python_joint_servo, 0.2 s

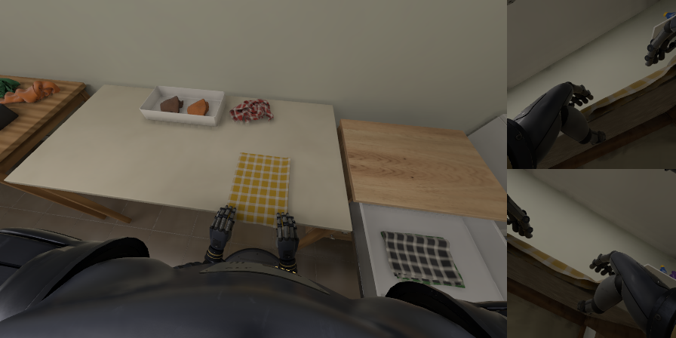R joints -22 3 -27 62 7 83 -14, 310 -64 794, 97 22 -9, 8 2 100, 72, tips 15 3 124, 21 90 125, 4 90 125, -13 90 122, -27 92 108. L joints -10 22 -60 61 -139 -94 153, 309 119 785, 97 -23 -8, -8 2 -100, 72, tips 15 -4 125, 21 -90 125, 4 -90 126, -12 -91 122, -27 -91 109. Torso joints 765. Base. Head 8 58. Camera 118 10 1461, 52 7 -85, 14 -99 0
right.servo_j([-0.390, 0.057, -0.472, 1.086, 0.131, 1.449, -0.253])
right.gripper.move(0.072)
right.move_thumb(0.015, 0.003, 0.124)
right.move_index(0.021, 0.090, 0.125)
right.move_middle(0.004, 0.090, 0.125)
right.move_ring(-0.013, 0.090, 0.122)
right.move_little(-0.027, 0.092, 0.108)
left.servo_j([-0.168, 0.378, -1.054, 1.073, -2.419, -1.636, 2.676])
left.gripper.move(0.072)
left.move_thumb(0.015, -0.004, 0.125)
left.move_index(0.021, -0.090, 0.125)
left.move_middle(0.004, -0.090, 0.126)
left.move_ring(-0.012, -0.091, 0.122)
left.move_little(-0.027, -0.091, 0.109)
torso.move(0.765)
base.move(0.000, 0.000, 0.000)
head.move(0.139, 1.013)

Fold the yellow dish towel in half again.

right.servo_j([-0.394, 0.059, -0.472, 1.096, 0.131, 1.443, -0.254])
right.gripper.move(0.062)
right.move_thumb(0.015, 0.011, 0.124)
right.move_index(0.021, 0.088, 0.125)
right.move_middle(0.004, 0.089, 0.125)
right.move_ring(-0.012, 0.089, 0.122)
right.move_little(-0.027, 0.090, 0.109)
left.servo_j([-0.175, 0.392, -1.053, 1.105, -2.417, -1.624, 2.663])
left.gripper.move(0.062)
left.move_thumb(0.015, -0.008, 0.125)
left.move_index(0.021, -0.087, 0.125)
left.move_middle(0.004, -0.089, 0.125)
left.move_ring(-0.012, -0.088, 0.122)
left.move_little(-0.028, -0.090, 0.109)
